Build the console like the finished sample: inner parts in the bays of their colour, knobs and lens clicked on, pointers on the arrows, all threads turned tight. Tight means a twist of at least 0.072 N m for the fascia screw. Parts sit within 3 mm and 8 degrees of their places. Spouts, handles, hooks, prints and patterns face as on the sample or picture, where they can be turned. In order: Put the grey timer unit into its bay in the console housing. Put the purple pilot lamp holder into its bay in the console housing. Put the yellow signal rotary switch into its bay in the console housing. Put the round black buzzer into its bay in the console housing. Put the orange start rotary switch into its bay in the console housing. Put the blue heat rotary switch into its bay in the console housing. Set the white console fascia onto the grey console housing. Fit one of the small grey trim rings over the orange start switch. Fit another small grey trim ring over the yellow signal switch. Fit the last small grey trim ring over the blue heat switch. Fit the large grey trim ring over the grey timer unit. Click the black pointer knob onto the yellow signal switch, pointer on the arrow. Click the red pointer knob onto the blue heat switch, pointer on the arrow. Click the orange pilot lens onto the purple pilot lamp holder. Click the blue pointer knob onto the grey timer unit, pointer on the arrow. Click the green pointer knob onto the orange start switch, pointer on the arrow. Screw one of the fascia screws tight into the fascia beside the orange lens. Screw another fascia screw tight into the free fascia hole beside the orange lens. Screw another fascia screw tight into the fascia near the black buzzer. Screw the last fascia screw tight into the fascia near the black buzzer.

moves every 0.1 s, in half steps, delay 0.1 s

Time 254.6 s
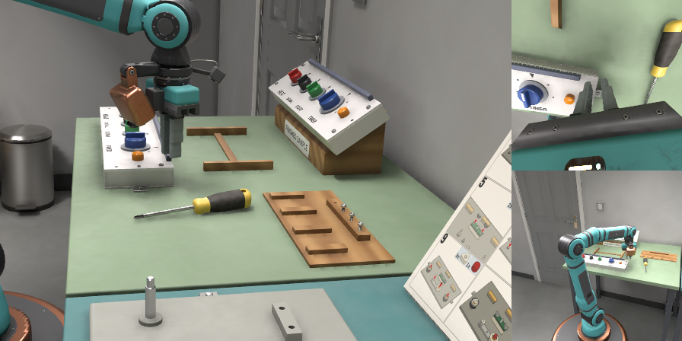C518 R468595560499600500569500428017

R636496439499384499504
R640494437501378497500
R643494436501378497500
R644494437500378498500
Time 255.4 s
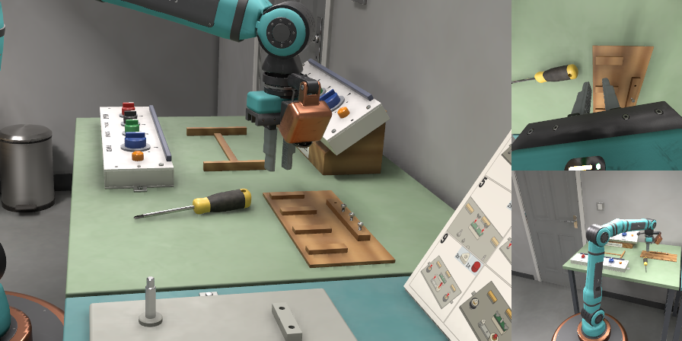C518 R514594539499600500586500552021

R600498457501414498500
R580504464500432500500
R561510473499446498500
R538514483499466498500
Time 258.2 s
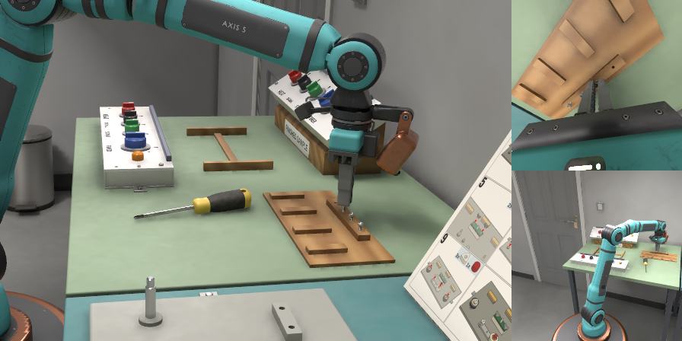C518 R538603528500600500530500595007

R485460507500490500500
R469458510500476500500
R441464518500450500500
R412476527500426500500
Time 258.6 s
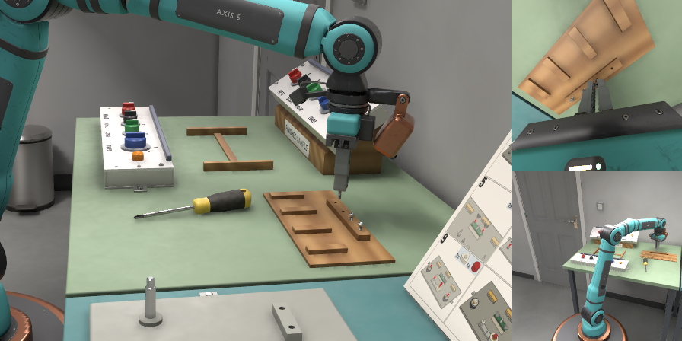C518 R535597530500600500522500598007

R385484537500404500500
R366488541500388500500
R357490544500380500500
R355490544502376501500
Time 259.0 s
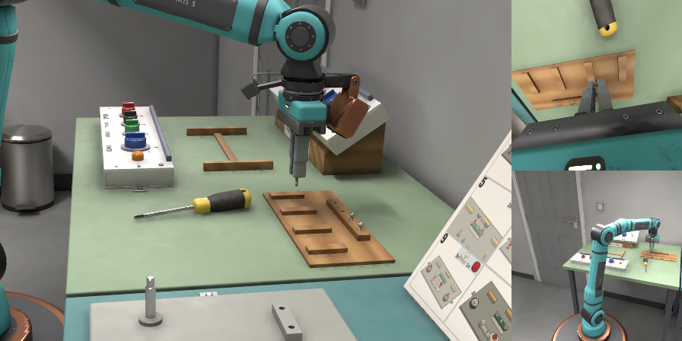C518 R512594537501600499455501589007

R354492546502376501500
R354492547500376503500
R354492547499378501500
R355490545501378502500
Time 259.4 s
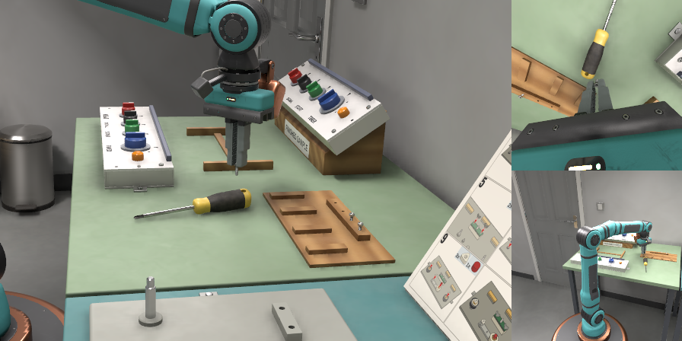C518 R490593543501600500410501543007

R355490545501378502500
R355490545500378502500
R361492543500382502500
R371492540500390502500
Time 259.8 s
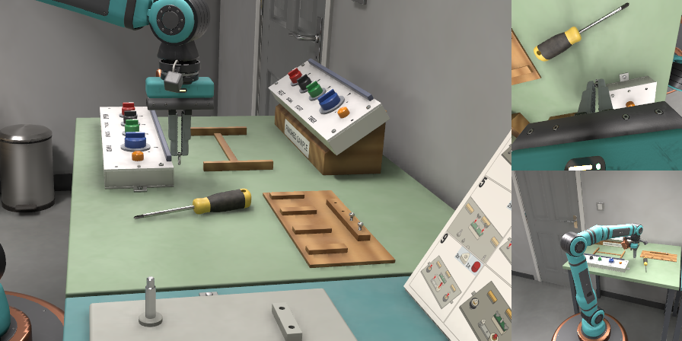C518 R465592551501600500404500471007

R389494535499404502500
R404496530501418503500
R423504524502434501500
R440510518501448501500
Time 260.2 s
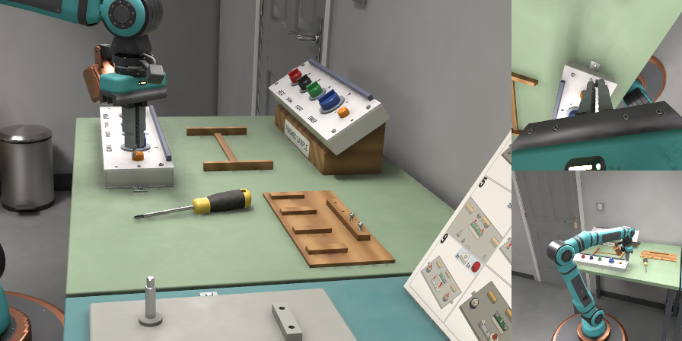C518 R444592558500600500440500420007

R460514513500468500500
R478514507500482500500
R490510503
hold
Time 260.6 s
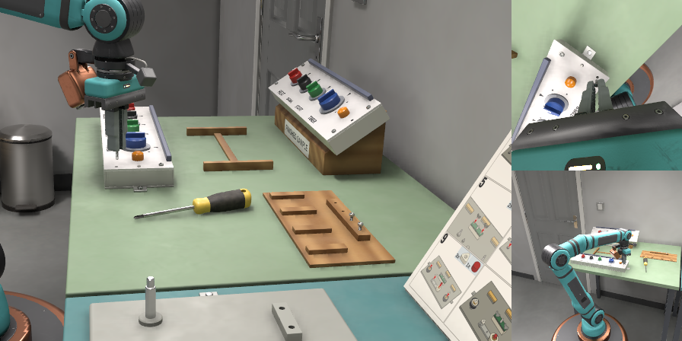C518 R439595559500600500453500412007

hold
hold
R498504501496500497500
R497510499495500496500
R497516499495500496500
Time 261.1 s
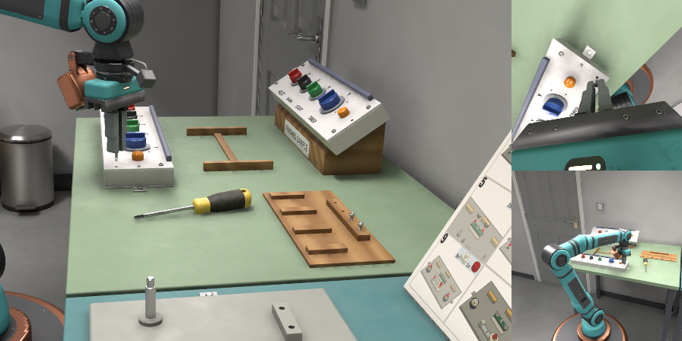C518 R439595559500600500453500412007

R497514499498500496500
R500508500
hold
hold
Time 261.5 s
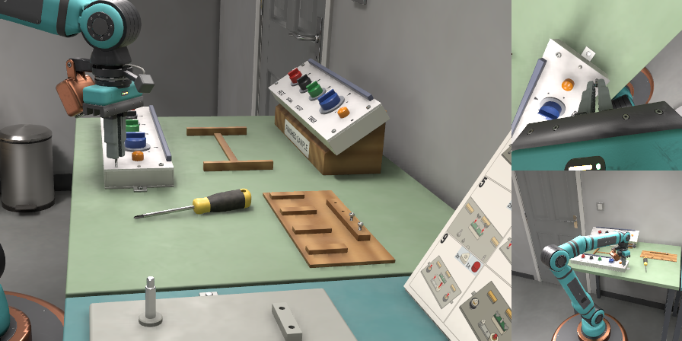C518 R439598559502600498453499412007

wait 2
R496500500
R496504500
R497508499
R498508501
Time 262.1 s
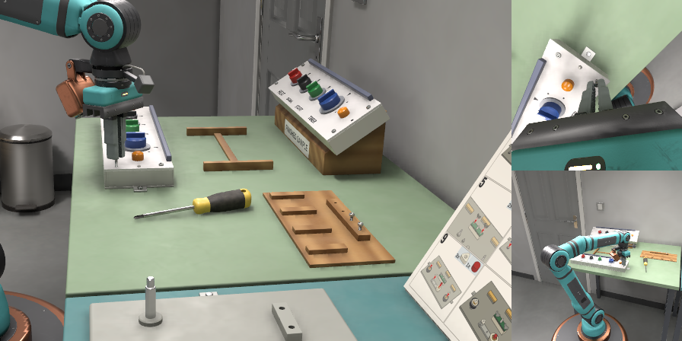C518 R439598559502600498453499412007

hold
R498500501
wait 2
R497502499501500502500
R498508501502500504500
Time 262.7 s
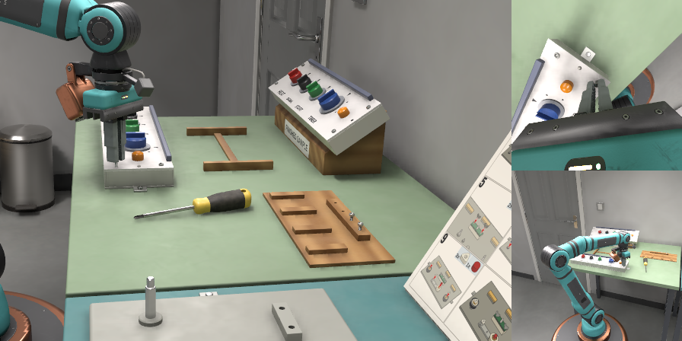C518 R439599559502600498453499412007

R498510501
R498510501504506503500
R498504501504534503500
R498502501503568501500
